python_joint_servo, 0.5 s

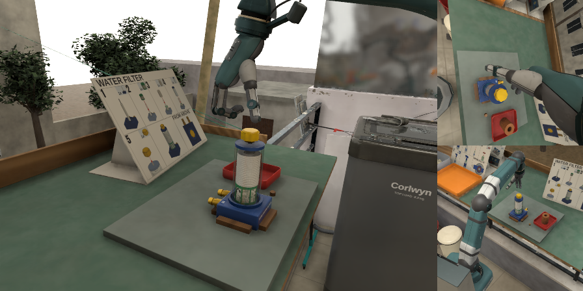R joints 4 22 61 85 -34, 580 -39 235, -35 -32 -88, 79 40 -46, 0, tips 88 57 95, 23 66 96, 5 68 101. Torso joints 572. Base. Camera 477 495 351, 28 -90 -32, -95 -31 4
arm.servo_j([0.062, 0.388, 1.064, 1.491, -0.600])
arm.gripper.move(0.000)
arm.move_thumb(0.088, 0.057, 0.095)
arm.move_index(0.023, 0.066, 0.096)
arm.move_middle(0.005, 0.068, 0.101)
torso.move(0.572)
base.move(0.000, 0.000, 0.000)

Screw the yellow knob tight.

arm.gripper.move(0.035)
arm.move_thumb(0.084, 0.013, 0.107)
arm.move_middle(0.005, 0.067, 0.101)
base.move(0.000, 0.000, 0.001)
